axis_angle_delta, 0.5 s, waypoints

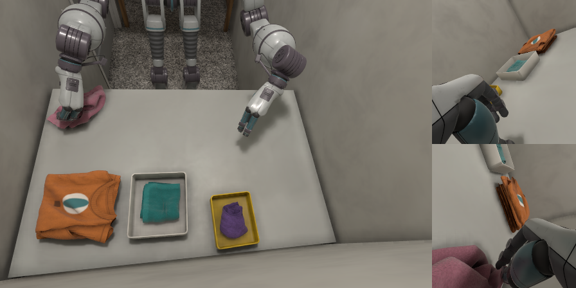R 539 -411 62, 9 -57 -82, 99 14 2, 0, tips 22 53 153, 32 69 155, 7 58 153. L 646 228 99, 19 -15 -97, -77 60 -24, 44, tips 21 -26 153, 30 -90 154, 6 -90 154. Base. Camera 1035 -42 822, -40 18 -90, 14 98 13

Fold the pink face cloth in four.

right position: 0.6 1.7 3.5; rotation: 0.53 -0.46 -0.71 2.6; gripper: 0.0; thumb: 0.2 2.8 -1.2; index: -0.2 -2.0 -0.9; middle: 0.0 -0.7 -0.4
left position: 0.0 0.0 -0.1; gripper: 4.4; thumb: 0.0 0.0 0.0; index: 0.0 -0.1 0.1; middle: 0.0 -0.1 0.0
base: 0.1 0.0 0.0
